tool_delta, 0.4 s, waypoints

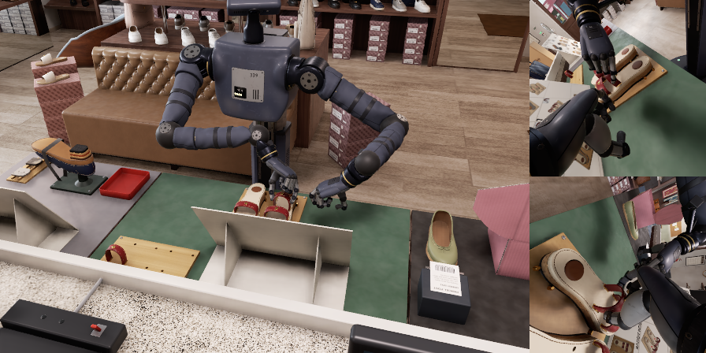R 47 892 1231, -14 87 -46, 97 2 -26, 33, tips 18 14 124, 16 78 125, 7 45 62, -10 43 56, -22 42 51. L 190 889 1169, 0 100 0, 96 0 -27, 27, tips 17 -18 106, 16 -77 107, 6 -43 74, -10 -40 66, -21 -39 59. Camera 988, -1 55 84, 100 1 0

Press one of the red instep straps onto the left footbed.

R508500516500500500485t502536491i503466490m500500500r500499500l501500500 L500500500500500500501t500500500i500500500m500500500r500500500l500500500
